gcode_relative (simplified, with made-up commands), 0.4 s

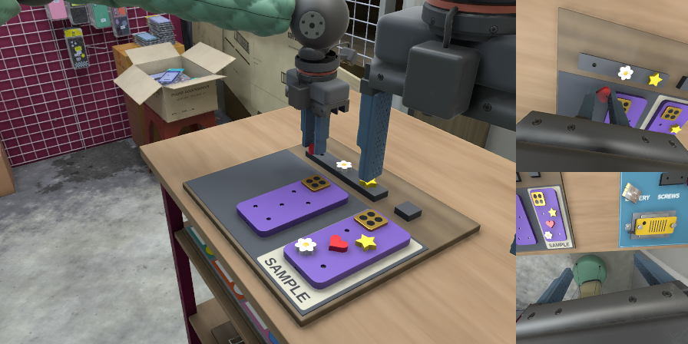R 615 -334 244, 0 0 -100, 0 -100 0, 110. L 852 5 71, 0 0 -100, -16 -99 0, 23. Camera 352 -451 426, 54 66 -52, 76 -65 -3

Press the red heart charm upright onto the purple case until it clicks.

T1 G91 G1 X0.1 Y0.1 Z0.0
T2 G91 G1 X-52.9 Y-21.5 Z0.1 A0.0 B0.0 C38.2 S0.2
